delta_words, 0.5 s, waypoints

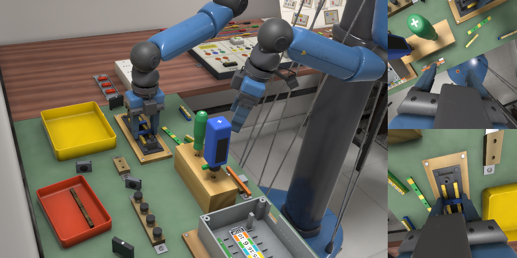R -87 647 907, 0 100 0, -90 0 -45, 45. L 144 527 821, -24 97 4, 15 0 99, 74. Base. Camera 684, 4 57 82, 100 -8 0

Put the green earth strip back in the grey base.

R up 13 away 2 tipaway 0 open 11 L right 1 away 1 tipaway 0 B500500500
